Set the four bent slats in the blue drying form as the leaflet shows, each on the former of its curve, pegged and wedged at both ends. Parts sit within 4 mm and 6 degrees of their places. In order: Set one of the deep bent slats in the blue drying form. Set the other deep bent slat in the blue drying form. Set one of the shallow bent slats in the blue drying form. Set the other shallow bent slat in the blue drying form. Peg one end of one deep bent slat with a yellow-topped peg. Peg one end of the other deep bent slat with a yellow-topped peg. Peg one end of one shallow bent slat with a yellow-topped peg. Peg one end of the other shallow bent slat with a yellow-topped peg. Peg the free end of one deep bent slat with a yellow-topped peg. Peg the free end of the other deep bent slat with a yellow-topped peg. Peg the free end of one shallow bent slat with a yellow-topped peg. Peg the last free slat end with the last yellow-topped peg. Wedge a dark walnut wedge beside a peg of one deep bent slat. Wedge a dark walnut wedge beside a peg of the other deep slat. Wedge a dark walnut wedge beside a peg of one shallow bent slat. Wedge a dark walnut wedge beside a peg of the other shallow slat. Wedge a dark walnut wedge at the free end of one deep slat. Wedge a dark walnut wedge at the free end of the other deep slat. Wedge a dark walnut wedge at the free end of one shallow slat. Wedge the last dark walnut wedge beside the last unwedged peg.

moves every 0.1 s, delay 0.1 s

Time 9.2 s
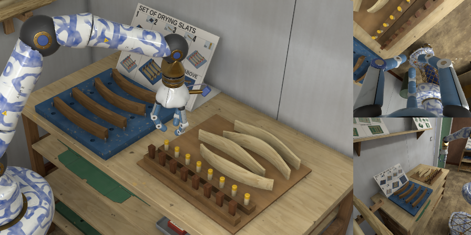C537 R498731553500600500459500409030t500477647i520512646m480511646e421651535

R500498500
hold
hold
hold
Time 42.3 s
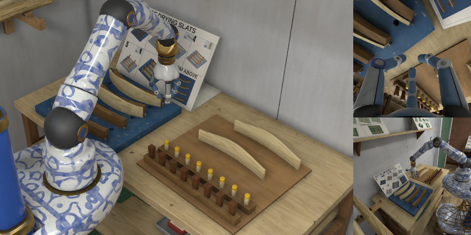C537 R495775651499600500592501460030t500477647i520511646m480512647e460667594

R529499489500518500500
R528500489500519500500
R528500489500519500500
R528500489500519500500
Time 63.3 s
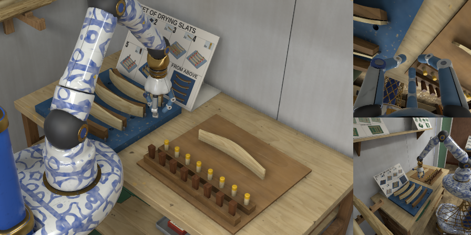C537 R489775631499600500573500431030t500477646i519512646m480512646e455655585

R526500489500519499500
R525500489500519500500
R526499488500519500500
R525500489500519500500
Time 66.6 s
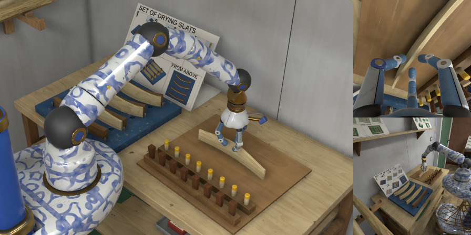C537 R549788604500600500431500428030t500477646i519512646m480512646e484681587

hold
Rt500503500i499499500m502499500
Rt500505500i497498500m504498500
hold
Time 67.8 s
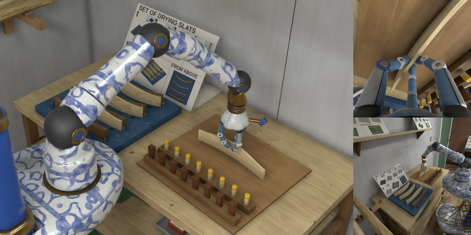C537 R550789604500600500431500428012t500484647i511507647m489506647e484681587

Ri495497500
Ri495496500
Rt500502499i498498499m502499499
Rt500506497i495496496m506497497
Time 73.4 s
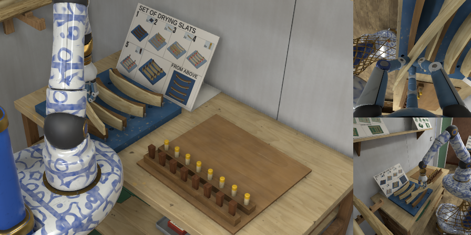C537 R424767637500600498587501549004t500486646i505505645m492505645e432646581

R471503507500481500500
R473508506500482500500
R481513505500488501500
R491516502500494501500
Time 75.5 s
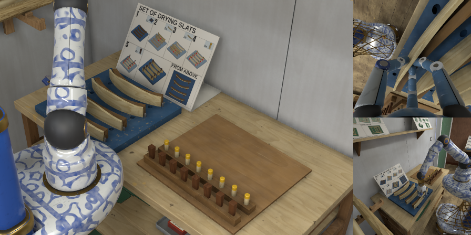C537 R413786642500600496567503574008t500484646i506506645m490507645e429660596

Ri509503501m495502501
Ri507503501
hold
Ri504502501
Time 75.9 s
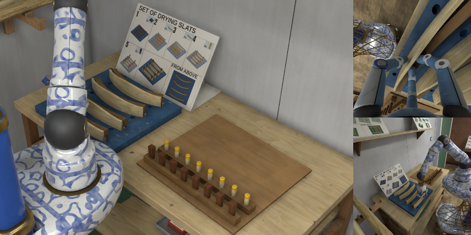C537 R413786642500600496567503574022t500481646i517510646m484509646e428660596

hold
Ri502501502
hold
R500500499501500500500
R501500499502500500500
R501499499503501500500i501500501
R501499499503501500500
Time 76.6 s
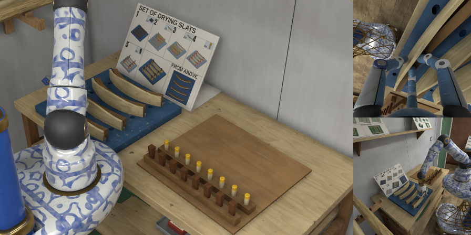C537 R413786642500600497567502574023t500481646i518510647m483509646e428659595

R501499500i499500500
Ri498499499
hold
Rt500502500i496498499m502499500
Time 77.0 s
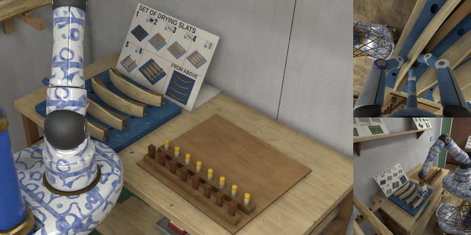C537 R414785642500600500568500573023t500481646i518510647m483509646e428658594

Rt500505500i495497500m504498500
hold
Rt500505500i495498500m504498500
Rt500499500i495497500m504498500
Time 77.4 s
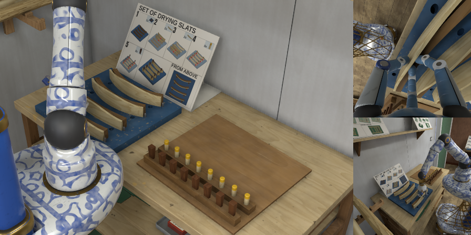C537 R414785642500600500568500573015t500485647i514508647m486508647e428658594

Rt500499500i495497500m504497500
Ri495496500m505497500
Ri494496499m505497500
Ri494496499m505497500
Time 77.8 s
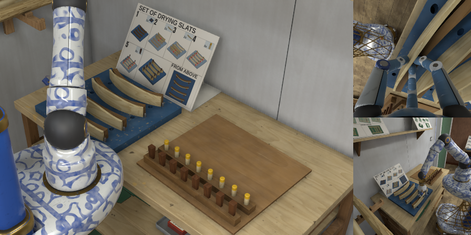C537 R414785642500600500568500573009t500484647i509506648m491506647e428658594

Rt500502499i497498498m504497499
Rt500505498i495496496m505497496
Rt500509496i491494493m509495493
Rt500511495i488492492m511493492
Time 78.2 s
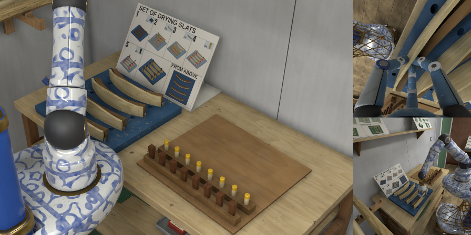C537 R414785642500600500568500573006t500483647i507504647m493505647e428658594

R500498500i489493493
R500496500
hold
R500498499t500509496
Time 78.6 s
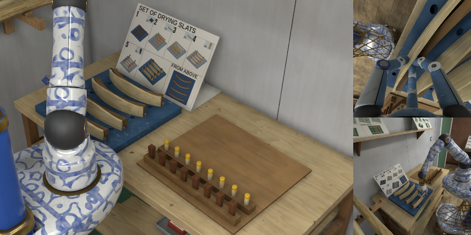C537 R413785642500600500568500573004t500485647i506504646m494504646e428658594

hold
hold
hold
R501500501499500502500t500507497i491494495m508495496
R501500501498501503500t500506497i493495496m506496496
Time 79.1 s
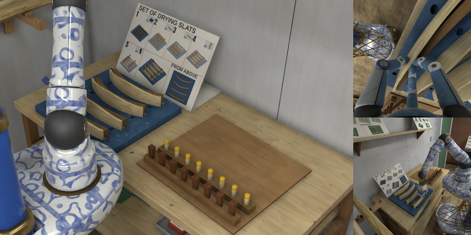C537 R413784642500600500568500573004t500484647i506504646m494504646e428658594

R501502500t500505498i494496497m505497497
R500504500499501501500i495496497m504497497
Rt500503499i498498498m501499499
Rt500500499i505502499m495502499
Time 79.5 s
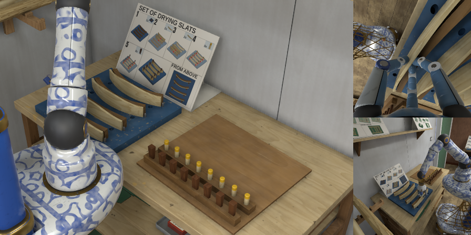C537 R414786642497600498569504572005t500484647i506504647m493505646e430659595

Rt500497500i510505500m491505500
Ri511505501m491505501
Ri509504501m493504501
Ri504502500m497501501
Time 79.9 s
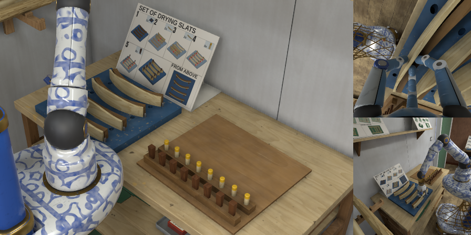C537 R414786642497600498569504572017t500482647i513508646m487508646e430659595

Ri501500500m499500500
hold
Ri499500500
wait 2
R500493500
R500485500t500498500i502501500m498501500
R500475499t500495500i504502500m495502500
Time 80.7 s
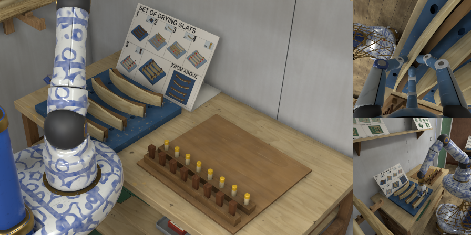C537 R414785642497600498569504572022t500481647i517510647m484510647e431659595

R500470499
R500472500m497502500
R500479500
R500488500
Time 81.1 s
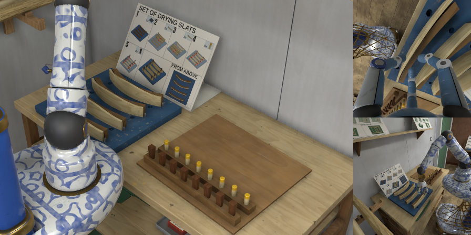C537 R414775642497600498569503572030t500477647i520511647m480511647e431653589

hold
hold
hold
B500503500
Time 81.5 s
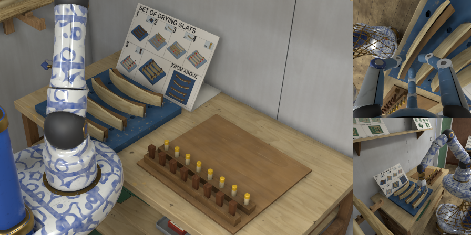C537 R413771642497600498569504572032t500476647i520512647m479512647e431651587

B501512499
B503524497
B504533496
R500500501 B504534496
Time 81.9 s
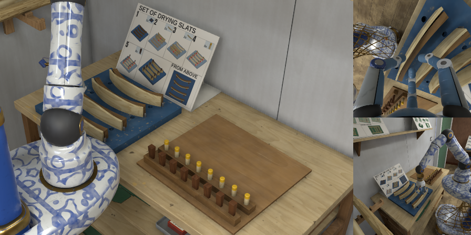C537 R410771647497600498569504572032t500476647i520512647m479512647e428651591

B504529496
B503518498
hold
hold
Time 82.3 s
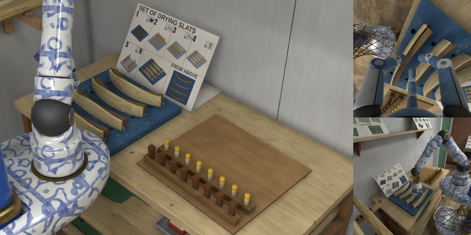C537 R404771656497600498570504571032t500476647i520512647m479512647e421651600

hold
hold
hold
hold
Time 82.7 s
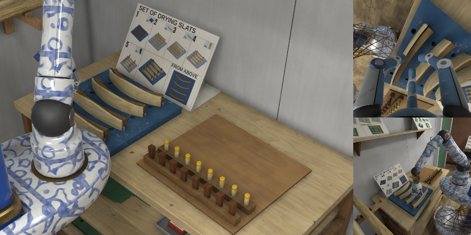C537 R404771655497600498570504571032t500476647i520512647m479512647e421651600

R507500496500501500500
R516501491500502500500
R530501484500504500500
R542501478500505500500
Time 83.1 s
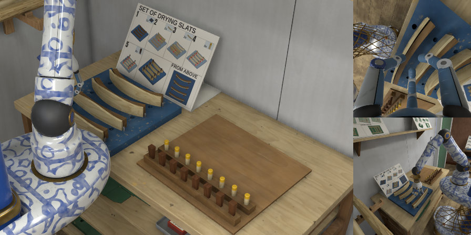C537 R409771653497600498571504570032t500476647i520512647m479512647e423650599

R548501475500506500500
R550502473499507500500
R550502473499507500500
R550502474500507499500
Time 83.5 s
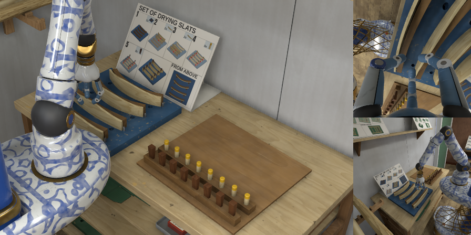C537 R429772642496600498578504563032t500476647i520512647m479512647e431646592

R550502473500506499500
R550502473499506500500
R551502473499507500500
R551502473499507499500
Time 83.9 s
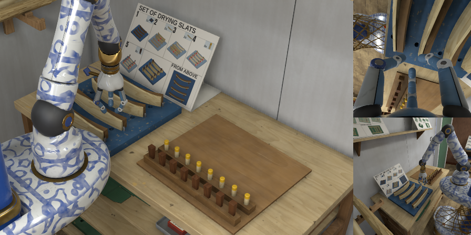C537 R450772630496600498583505555032t500476647i520512647m479512647e439644585

R550501474500507499500
R550501474500506499500
R550502473500506500500
R550503473499507500500
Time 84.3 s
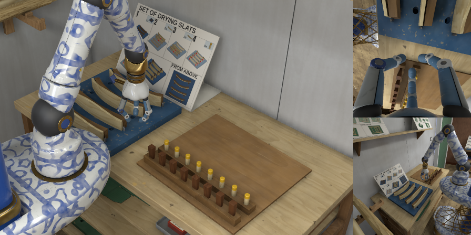C537 R471773618496600499588504547032t500476647i520512647m479512647e447644579

R549504474499507499500
R545506476499506499500
R530511483500504499500
R516514491500502499500
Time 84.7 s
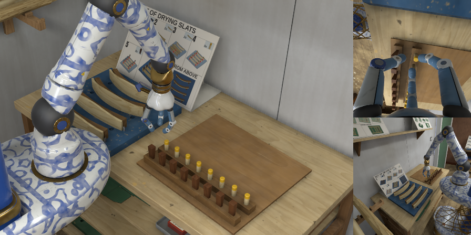C537 R488775608495600498592505539032t500476647i520512647m479512647e457647575

R505509497
hold
R500500500
hold
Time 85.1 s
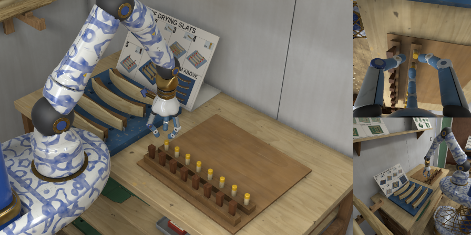C537 R492779606496600498593504538032t500476647i520512647m479512647e460649576

hold
hold
R499505500
R499512500
R500518500
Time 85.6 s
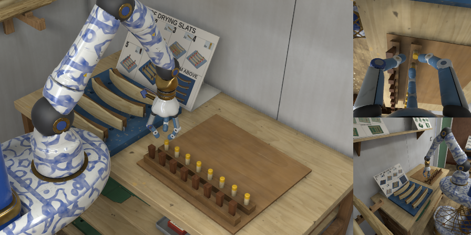C537 R492780606496600498593504538032t500476647i520512647m479512647e461650576

R500520501
R499518501
R499514500
R500508500
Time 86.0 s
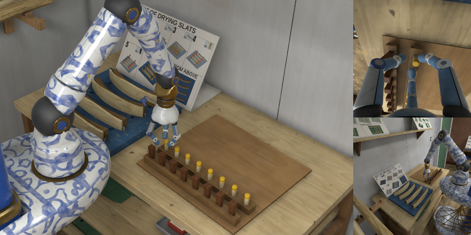C537 R492788606496600498593504538032t500476647i520512647m479512647e465654580

hold
hold
Rt500504500i497498500m502499500
Rt500506500i495497500m507496500
Rm504497500
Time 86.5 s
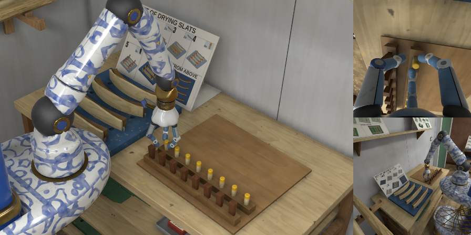C537 R492789606496600498593504538031t500477647i520512647m479512647e466655581

Rt500506500i495497500m504497500
Rt500503500i497499500m502499500
Rt500504498i495497498m505497498
Rt500505497i493496496m508496496
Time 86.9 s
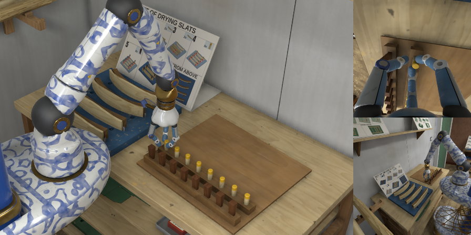C537 R492789606496600498593504538019t500483647i515509647m484509647e466655581

hold
Rt500503499i493497497m507497497
hold
Rt500501500
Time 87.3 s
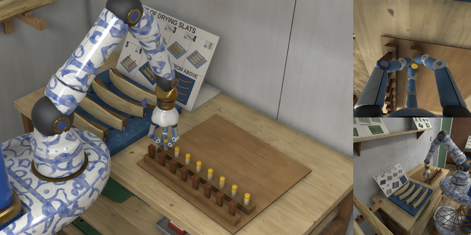C537 R492789606496600498593504538012t500489644i514506646m486506645e466655581

hold
hold
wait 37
R500499500
R500492500
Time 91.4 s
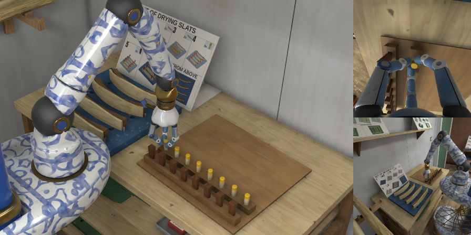C537 R492789606496600498593504538011t500490644i514505646m486506646e466655581

R500482500
R500468499
R498457502499500499500
R491459514
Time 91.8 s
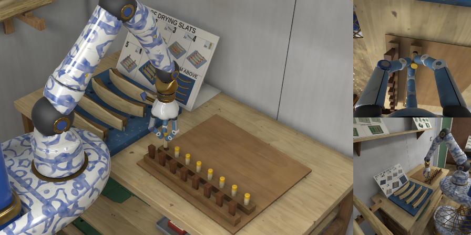C537 R492779606497600498593504537011t500490644i514505646m486505646e462651577

R483470528500500500500
R477484540501499500500
R473494545501499499500e490503516
R472499547
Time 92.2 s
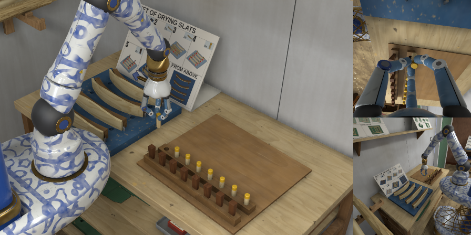C537 R486769616498600499592503538011t500490644i514505646m486505646e452645577

R472500547501499499500
R471500547501499499500
R471500547501499499500
R471500546501499499500
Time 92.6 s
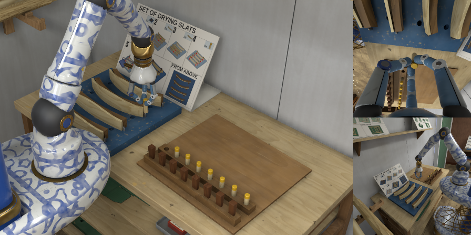C537 R475769637500600499592501539011t500490644i514505646m486505646e448648587

R472500547
R472500546502499499500
R472500546
R472500546502499499500
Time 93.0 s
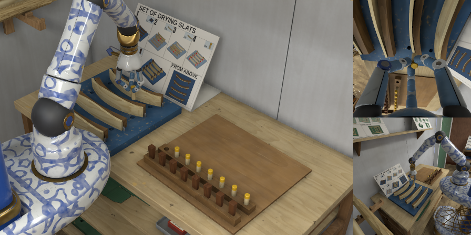C537 R462769659502600500591498540011t500490644i514505646m486505646e443654598

R472500547501499498500
R472500547
R472500546502500499500
R473500546502500499500
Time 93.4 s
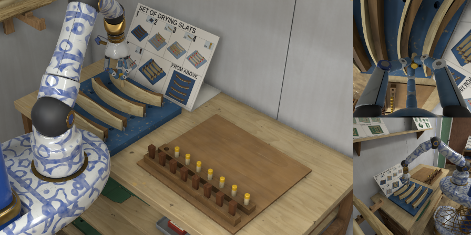C537 R452769677504600500591496541011t500490644i514505646m486505646e437663609

R473500546502499499500
R473501546
R475504544501499499500
R481519534
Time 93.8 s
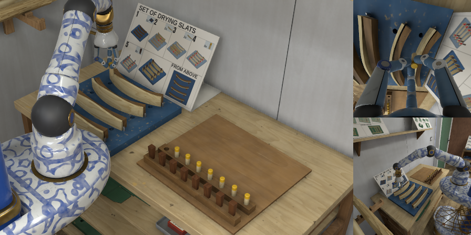C537 R439769699505600502590494542011t500490644i514505646m486505646e430677620

R488533522502500499500
R495533511
R499523504
R501511500
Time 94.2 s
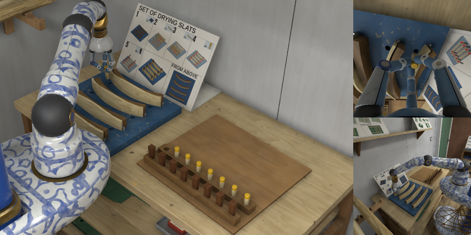C537 R434781707507600503590493543011t500490644i514505646m486505646e426695627

hold
R501499500
hold
hold
hold
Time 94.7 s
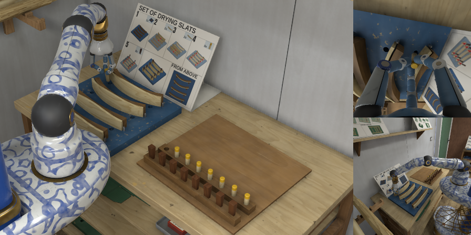C537 R434782707507600503590492543011t500490644i514505646m486505646e426696628

R501503501500500499500
R502507502501499498500
R502509502
R502509502
R502508501
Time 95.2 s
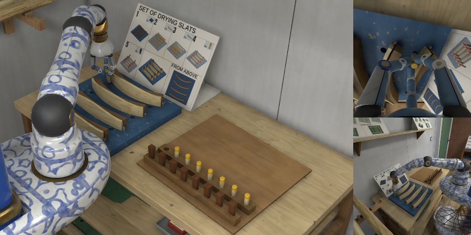C537 R435785708508600504590491543011t500490644i514505646m486505646e426698628

R501507501
hold
R500501500
hold
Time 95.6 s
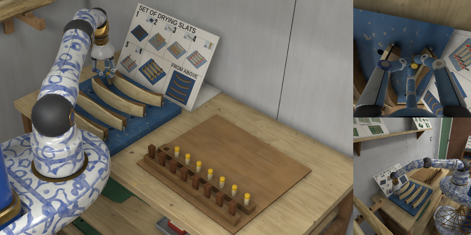C537 R435788709508600504590491543011t500490644i514505646m486505646e426701629

hold
Rt500499500i494499498m506499498
Rt500496501i498502499m502501499
Rt500492502i503504500m498504500
Rt500491502i504505501m497505501
Ri504504501m497504501
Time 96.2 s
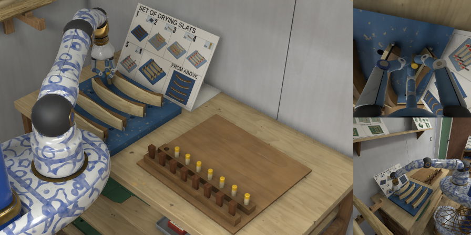C537 R435788709508600504590491543013t500487645i514506646m485506646e426700628

hold
R500496500i501501500
R500490500
R501480498
